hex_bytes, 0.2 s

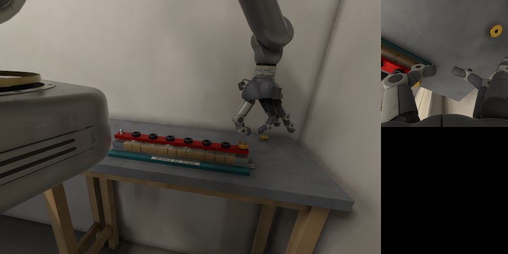R 216 192 516, 2 100 1, 94 -2 35, 34, tips 0 -30 158, 30 125 157, 0 27 160, -30 124 157. Base. Camera 268, 2 33 94, 100 -5 0

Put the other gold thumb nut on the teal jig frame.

84B87F81E80780D3ABC78800800800800800800800800800800800800800800800
